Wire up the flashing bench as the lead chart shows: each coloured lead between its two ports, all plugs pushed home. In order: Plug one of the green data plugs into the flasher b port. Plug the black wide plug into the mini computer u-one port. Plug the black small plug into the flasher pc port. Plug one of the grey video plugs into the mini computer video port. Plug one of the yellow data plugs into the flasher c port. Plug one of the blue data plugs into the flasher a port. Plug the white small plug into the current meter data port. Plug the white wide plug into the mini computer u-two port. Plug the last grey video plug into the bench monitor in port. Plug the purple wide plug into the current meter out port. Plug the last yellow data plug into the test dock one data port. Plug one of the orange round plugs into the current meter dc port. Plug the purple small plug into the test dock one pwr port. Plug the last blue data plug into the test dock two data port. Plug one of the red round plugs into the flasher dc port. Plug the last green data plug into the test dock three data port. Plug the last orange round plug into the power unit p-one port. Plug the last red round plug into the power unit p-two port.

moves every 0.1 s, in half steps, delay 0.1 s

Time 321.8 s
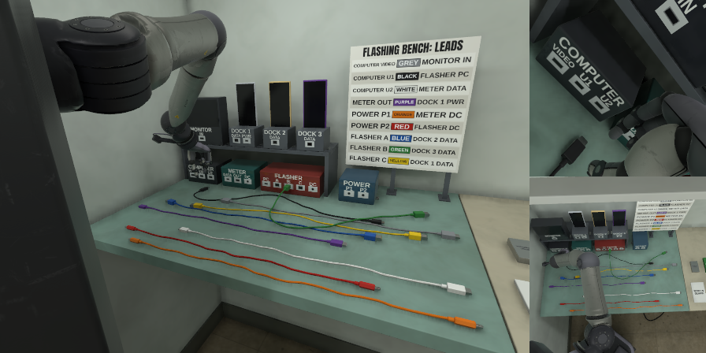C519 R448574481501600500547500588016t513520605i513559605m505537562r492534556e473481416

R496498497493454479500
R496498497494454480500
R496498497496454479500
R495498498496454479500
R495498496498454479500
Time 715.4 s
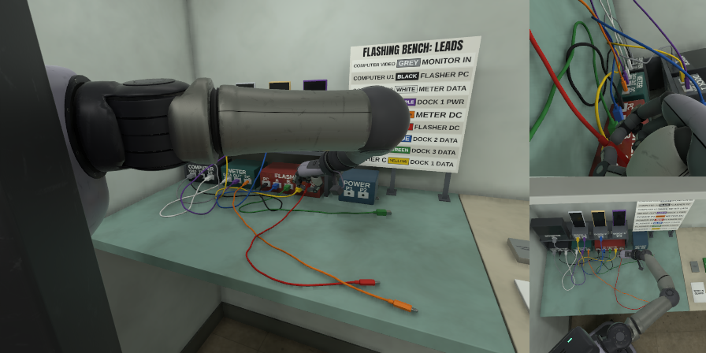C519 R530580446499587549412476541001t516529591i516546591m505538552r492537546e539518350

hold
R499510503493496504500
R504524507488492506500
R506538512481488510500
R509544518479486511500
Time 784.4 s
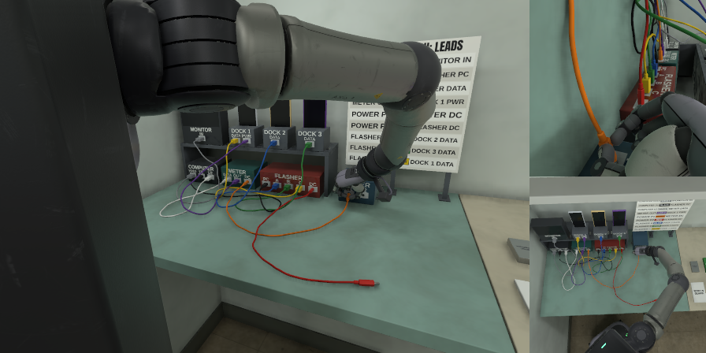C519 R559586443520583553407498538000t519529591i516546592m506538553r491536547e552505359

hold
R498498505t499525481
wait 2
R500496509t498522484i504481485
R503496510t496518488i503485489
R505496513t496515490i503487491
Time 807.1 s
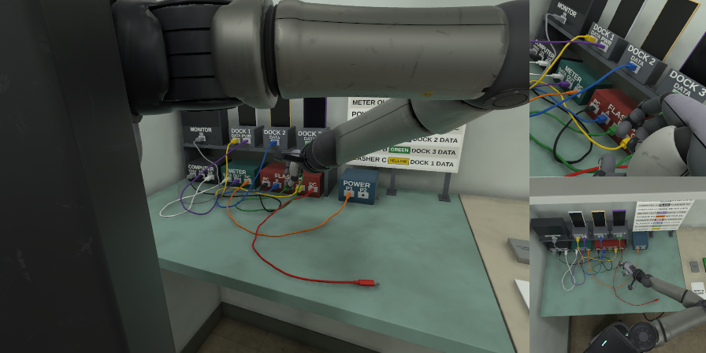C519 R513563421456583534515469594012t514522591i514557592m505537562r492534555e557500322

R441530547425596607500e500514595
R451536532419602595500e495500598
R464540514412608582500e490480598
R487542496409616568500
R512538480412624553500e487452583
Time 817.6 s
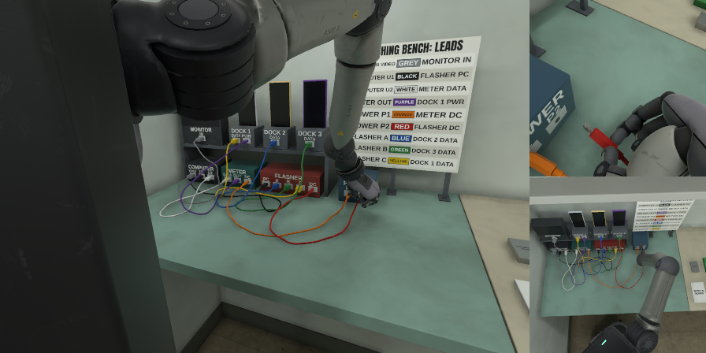C519 R563583429495581558585534460000t515529590i516546592m505538553r492537546e539477375

hold
R499498498
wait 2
R502506504500492500500
R504514507500484500500
R508522511500478500500
R511524517500474500500
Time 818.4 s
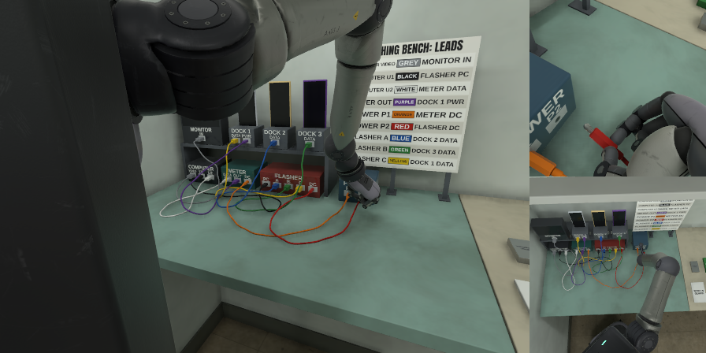C519 R563584430493581558586534462000t515529590i516546592m505538553r492537546e540478375

R513520525500480500500
R513510529
R509502525
R503498514500498500500
hold
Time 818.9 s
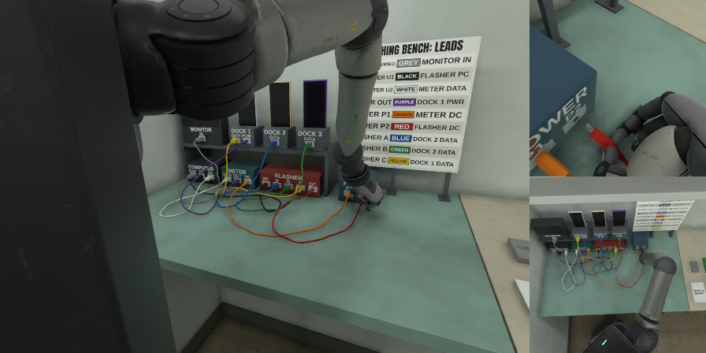C519 R566588434486582556590534473000t515529590i516546592m505538553r492537546e539482377

hold
hold
R500498500
R502498504
R504498507
R502498508
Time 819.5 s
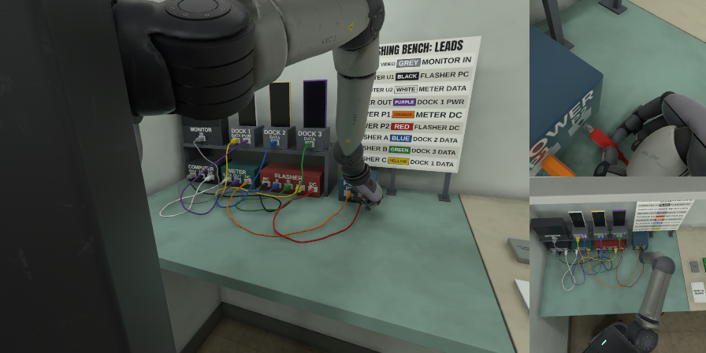C519 R566588435486582556590534473000t515529590i516546592m505538553r492537546e538482378

R502498508
R502496508
hold
R500492504
R500492504t502509495i502491495
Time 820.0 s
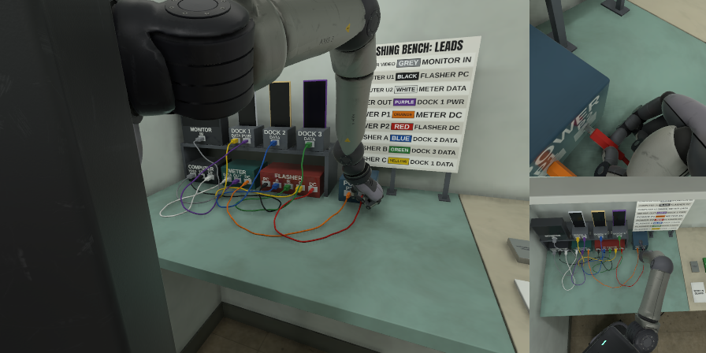C519 R567588436486582556590534473000t515529590i515546592m505538553r492537546e537482379

R501490506t502511494i502490494
Rt502512493i502488492
R499492507t502513492i502486490
R499492507t503515492i503485489
Rt503515491i503484488
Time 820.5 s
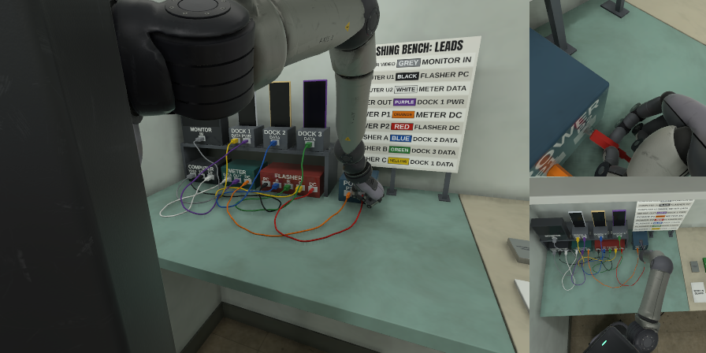C519 R567587436486582556590534473000t514529590i516546593m505538553r492537546e537482379

hold
hold
R497492508t504521486i505480483r500499501
R497492511t505522485i506478481
Rt505524484i506477480
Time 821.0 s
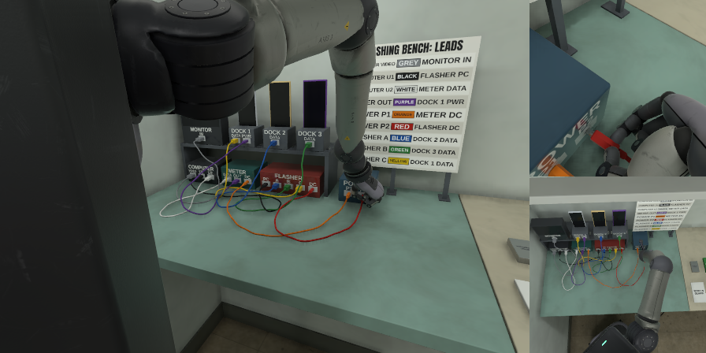C519 R567587437486582555590534473000t514530590i515546593m505538553r492536547e536482379

R496492513
Ri506476479e504504498
Ri507476478
hold
R497492511
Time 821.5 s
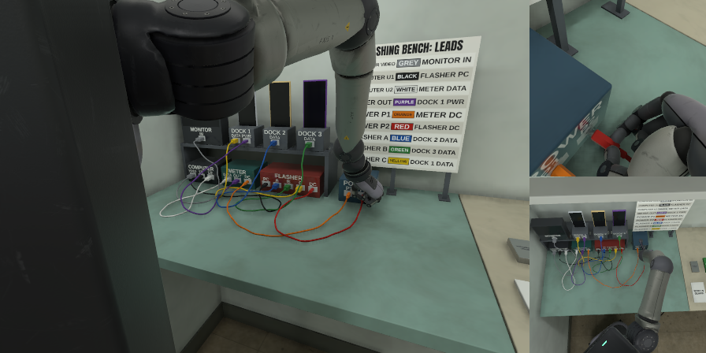C519 R567587437486582555590534472000t513531590i515547594m505538553r492536547e537482379

hold
hold
R496492513
R496490518
R497490520
R498490522
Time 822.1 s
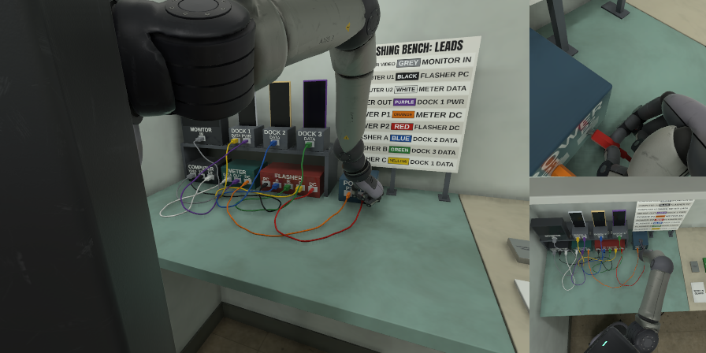C519 R567587437486582555590534472000t513531590i515547594m505538553r492536547e537482379

R496490522
R497490524
hold
hold
hold
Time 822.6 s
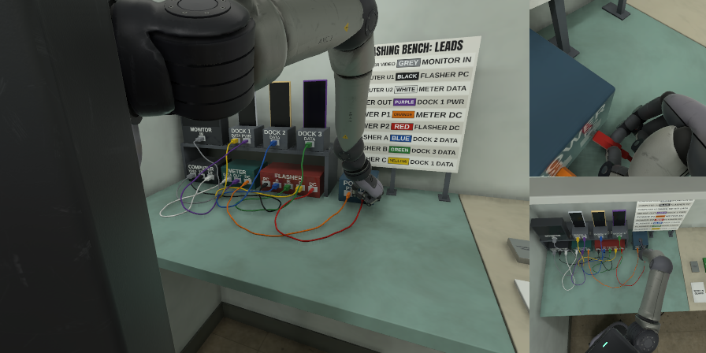C519 R567586438486582555590534472000t512531590i515547594m505538553r492536547e536482380

hold
hold
hold
R493494508t505520485i506476479r500500499
R493496504t504517488i505479483
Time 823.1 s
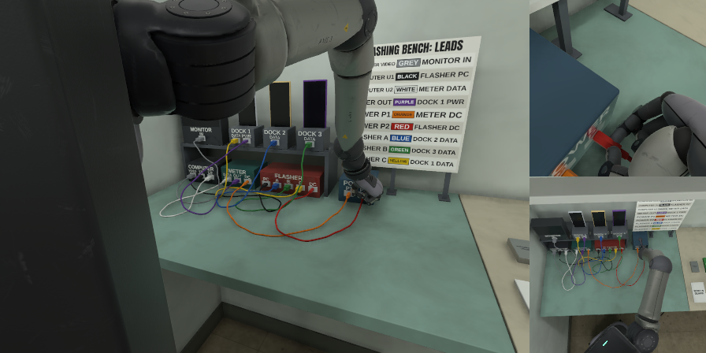C519 R568586439486582555590534472000t512531590i515547594m505538553r492536547e536482380

R494496497t504515490i505481485
R494498492t504514492i504482487
Rt503512492i504483488
Rt502512493i503484489
R495496496t501511493i503485490
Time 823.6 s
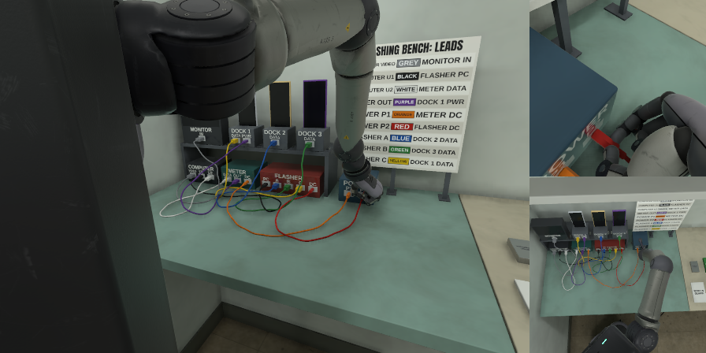C519 R567586438486582556590534473000t514531591i515547594m505538553r492536546e537482379

Ri503486490
hold
Rt500510494
Rt500505497i501493496
Rt500501500i501500500
Rt500499500i500502500
Rt500497500i500503500
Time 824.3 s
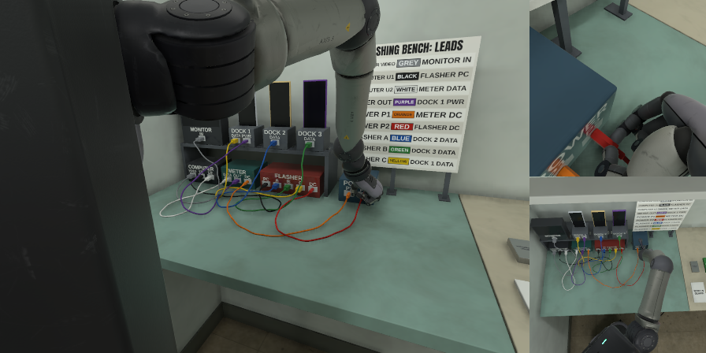C519 R567586438486582556590534473000t515530591i516548594m505538553r492536546e537482379

Rt500496500i500504500
Rt500493500i499508499m500499502r500499502
Rt500496500i499506499m500500505r500498505
Rt500498500i499503498m500500505r500498507
Rm500500505r500499506
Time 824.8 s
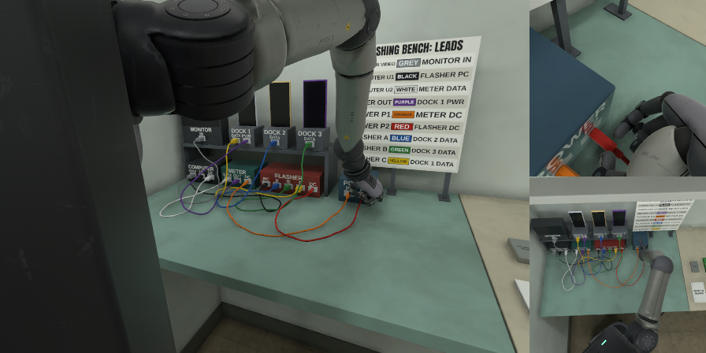C519 R567586438486582556590534473010t515524591i515555593m505537556r492534549e537482379

Ri500499499m500500505r500500504
Rm500499504
Rr500500502
hold
hold
R491476487
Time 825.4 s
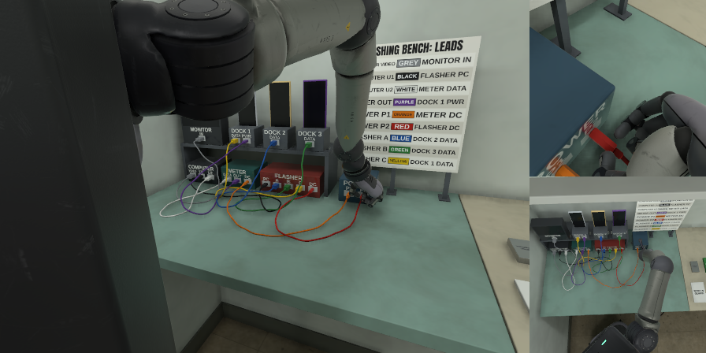C519 R567586438486582556590534473009t515524591i515555592m506536562r492534555e537482379

R481452476
R457422470502496499500
R435406471503494496500
R414398477504490495500
R400398485503488494500t499496500i499504500
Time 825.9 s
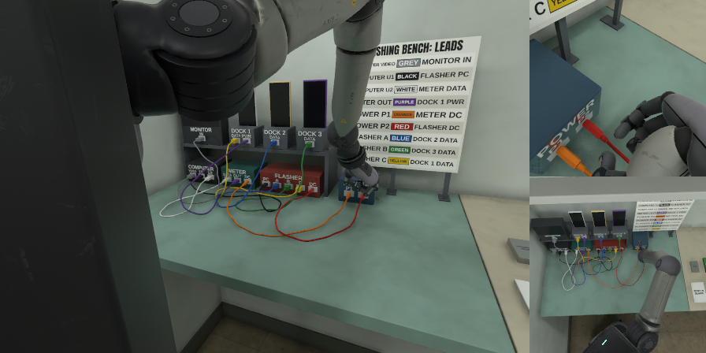C519 R560575434485581556591533476009t515524591i515555592m506536562r492534556e538472374

R392400491505486493500t499494500i499506500
R386404494505484493500
R381410497506482495500
R376416497506482495500
R371426495506482495500
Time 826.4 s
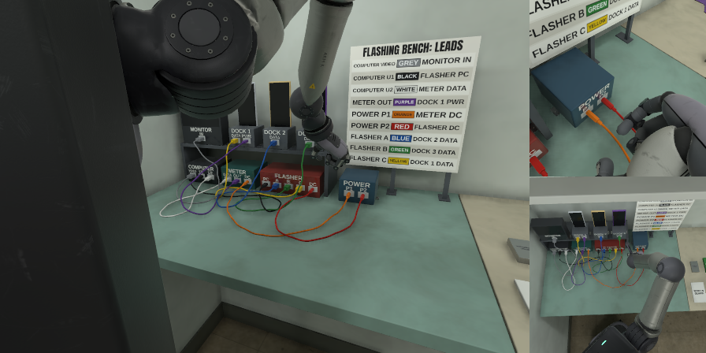C519 R539555432483580558594530486017t514518591i514561592m506536562r492534556e531455367

R367434495508482494500
R362442495508480494500
R360446496508480494500
R360448496508480494500
R360448496509480495500e442472506
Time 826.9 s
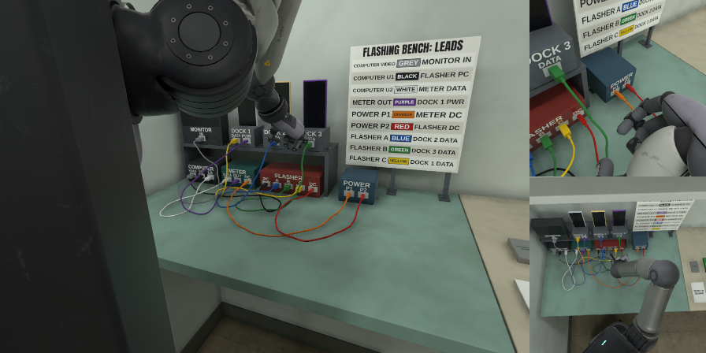C519 R512543431479577560597526500018t514518591i514561592m506536562r492534556e520445366

R360450496511480494500e440474506
R360452496511480494500
R358458495511480494500
R355466495509478495500
R353480496510478497500
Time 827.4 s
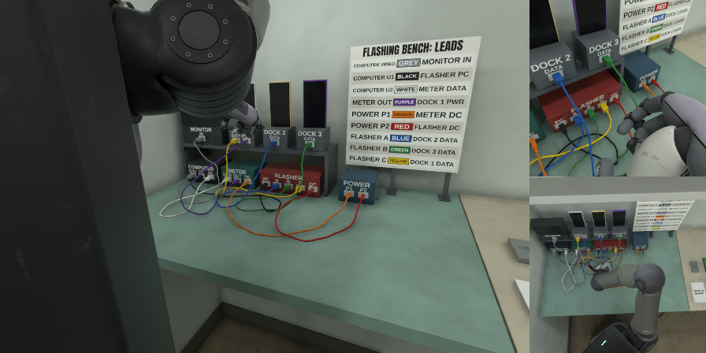C519 R484533430474574562596522515018t514518591i514561592m506536562r492534556e507439367

R353492496510478497500
R356504496510478497500
R360512496510480497500
R381514497510482497500
R405512495508486498500
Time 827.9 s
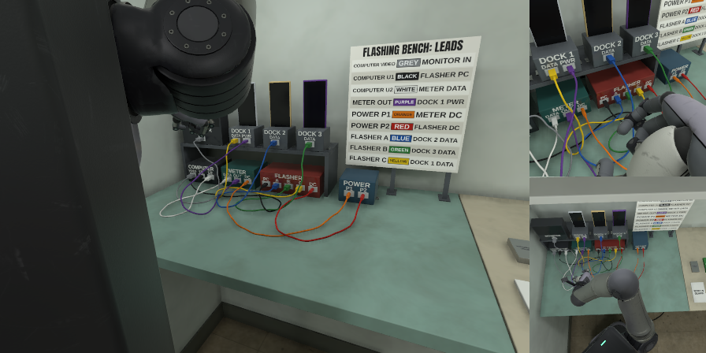C519 R455532430467571563594518530018t514518591i514561592m506536562r492534556e488440372

R440506498504490500500
hold
R490500498
hold
hold
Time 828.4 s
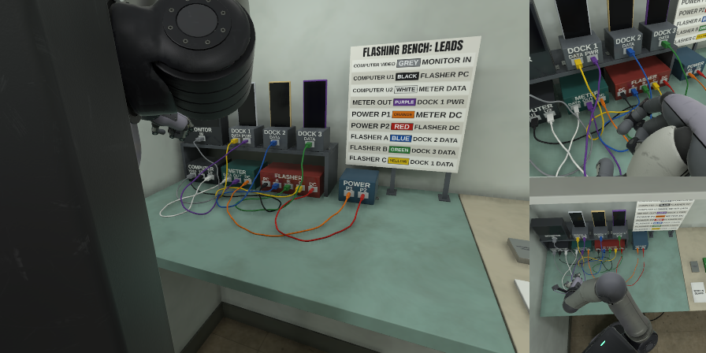C519 R445534429464569563592516535018t514518591i514561592m506536562r492534556e479442374

hold
hold
hold
hold
hold
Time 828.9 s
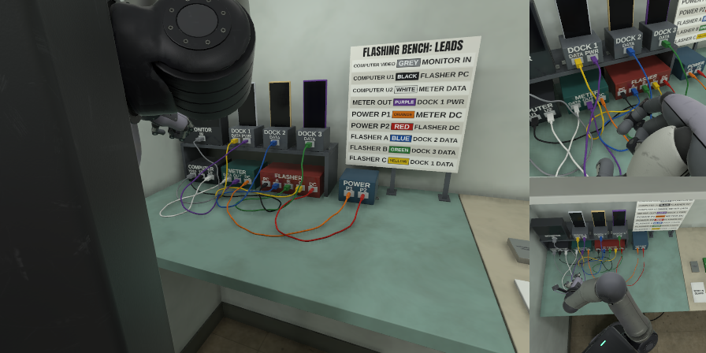C519 R445534429463569562592517536018t514518591i514561592m506536562r492534556e479442374

hold
hold
hold
hold
hold
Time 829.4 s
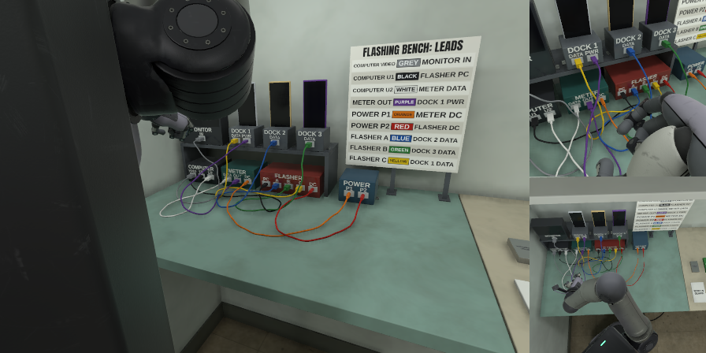C519 R445534429463569562592517536018t514518591i514561592m506536562r492534556e479442374

done
